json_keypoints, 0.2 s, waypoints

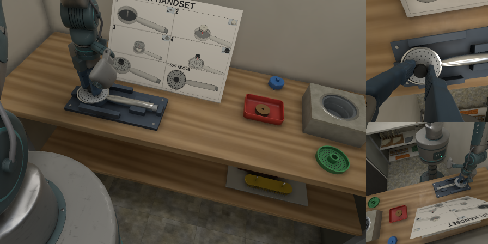R 511 -16 54, -1 0 -100, -61 -79 1, 27. Base. Camera -133 -234 642, 67 -7 -74, -1 -100 9
{"arm": {"points": [511.9, -15.7, 174.1, 525.3, 2.6, 53.9, 496.4, -34.7, 54.2]}, "base": [0.0, 0.0, 0.000]}

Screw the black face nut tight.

{"arm": {"points": [510.1, -14.1, 173.8, 523.0, -1.4, 53.7, 494.8, -27.2, 54.0]}, "base": [0.2, -0.2, 0.000]}
